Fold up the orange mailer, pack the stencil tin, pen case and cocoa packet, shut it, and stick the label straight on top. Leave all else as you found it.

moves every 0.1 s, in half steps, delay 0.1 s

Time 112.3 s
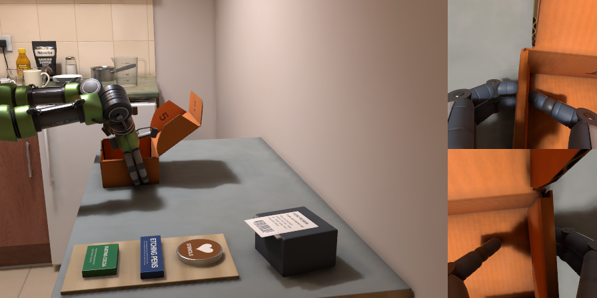C516 R443609561525597501523495403058t500461636i512537637m488537637e353556511 L433605611561578514523499403010t500514628i512487630m488487629e309554617

hold
Rt500492503
hold
Lt500490495i500505498m500505498
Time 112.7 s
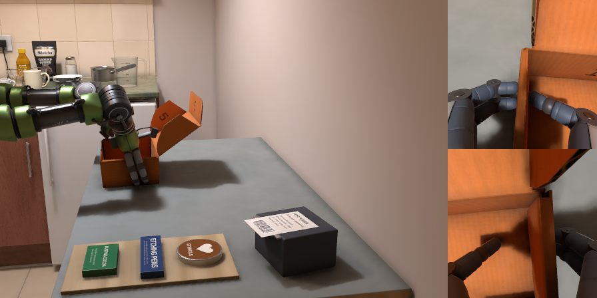C516 R443609561525597501523495403058t500461636i512537637m488537637e353556511 L433604612564576515523500403010t500514628i512487629m488487629e308554617

L500502503t500490494i500506497m500506498
L502504501t500489494
Rt500492503 L502506501501500496500i500506497
L500506503500500493500
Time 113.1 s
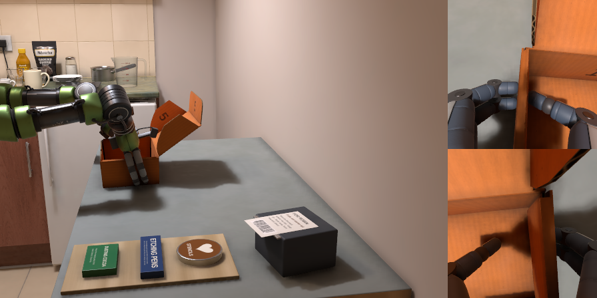C516 R443609561526597501523495403058t500462636i512537637m488537637e353556511 L434605612564575515523500403008t500513628i512488629m488488629e308554617

L500508503501500488500
L500510503502500487500
L500514503502500487500
L500518503503500490500
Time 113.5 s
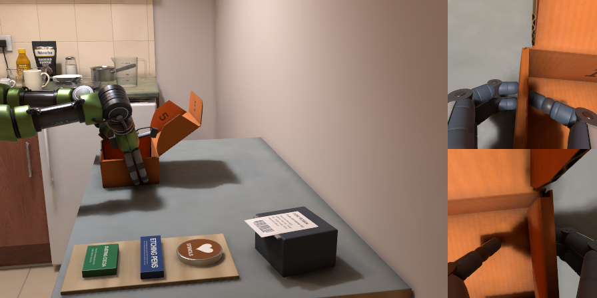C516 R443608561526597501523495403058t500462636i512537637m488537637e353556511 L434605612569570516523499403008t500513628i512488629m488488628e306553617

L500524503
L499530502
L500536500i500506497m500507498
L500540500
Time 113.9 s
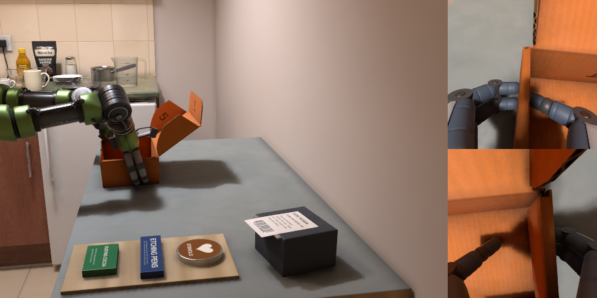C516 R443608561526597501522495403058t500461636i512537637m488537637e353555511 L434605612569570517524500403004t500510627i512489628m488489628e307553617

Rt500493503 L500540500
L500538500
hold
hold
